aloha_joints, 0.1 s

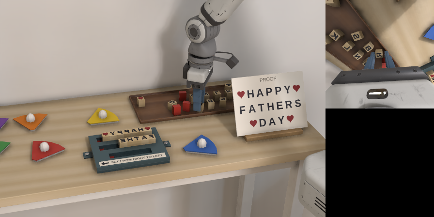R joints -20 44 101 0 35 156, 578 190 29, 1 0 -100, -70 72 -1, 28. Torso joints 497. Base. Camera -492 886 743, 76 -41 -50, -47 -88 1
[-0.354, 0.763, 1.756, -0.008, 0.617, 2.731, 0.25, 0.497, 0.000, 0.000, 0.000]

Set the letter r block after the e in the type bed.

[-0.353, 0.762, 1.757, -0.008, 0.617, 2.731, 0.00, 0.497, 0.000, 0.000, 0.000]
